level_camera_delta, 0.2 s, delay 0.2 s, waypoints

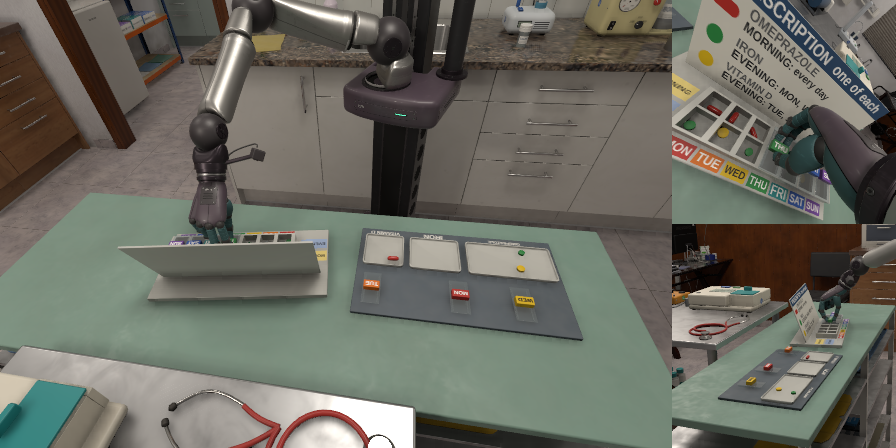R -269 557 537, -1 100 0, -2 0 -100, 14, tips 15 31 125, 24 60 126, 6 60 125, -10 42 57, -22 41 52. Base. Camera 1414, -3 69 72, 100 4 0

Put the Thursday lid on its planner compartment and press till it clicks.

R500516500500499499487t501509498i499496498m500496498r500500500l501499501 B500499500
